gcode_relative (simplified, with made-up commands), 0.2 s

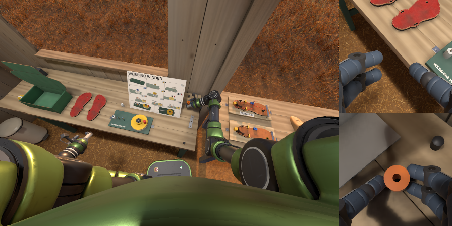R 606 -197 826, 52 38 -77, 59 -81 0, 23, tips 0 -19 146, 12 21 147, -12 19 147. L 321 478 993, 65 40 -65, 53 -85 1, 31, tips 0 25 146, 12 -23 147, -12 -23 146. Base. Head -4 62. Camera 97 -4 1635, 47 -3 -88, -7 -100 0

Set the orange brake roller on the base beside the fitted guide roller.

T1 G91 G1 X-0.1 Y-0.1 Z17.2 A0.0 B0.0 C0.0 S7.8
T1 M100 (thumb) 0.0 7.3 -1.5
T1 M100 (index) 0.0 1.0 -1.5
T1 M100 (middle) 0.0 -6.3 -1.5
T2 G91 G1 X0.0 Y0.0 Z0.0 A0.0 B0.0 C0.0 S30.8
